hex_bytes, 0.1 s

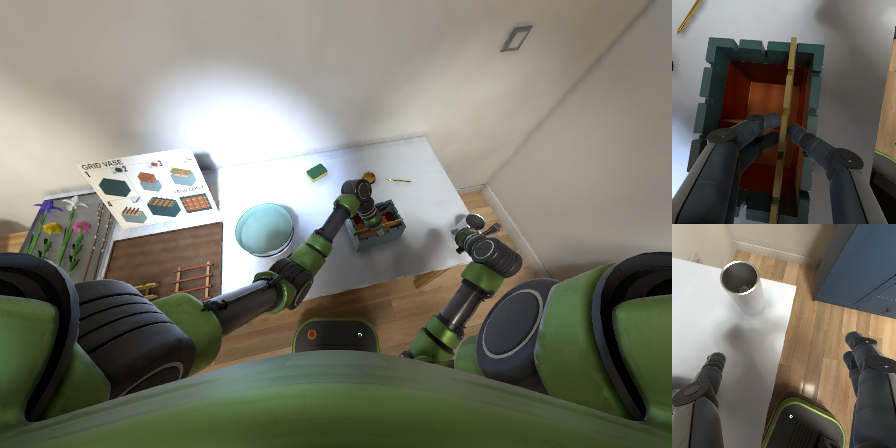R 445 692 284, 49 85 19, 50 -9 -86, 126, tips 0 -75 146, 12 74 147, -12 74 147. L 169 782 415, 36 90 23, 34 10 -94, 6, tips 0 12 145, 12 -12 147, -12 -11 146. Base. Camera 909, 0 88 48, 100 0 0

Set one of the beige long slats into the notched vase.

8008008008008008000008008008008008008008008008007D27D279481B7EF7A1DC880080D800800800800800800800800800800
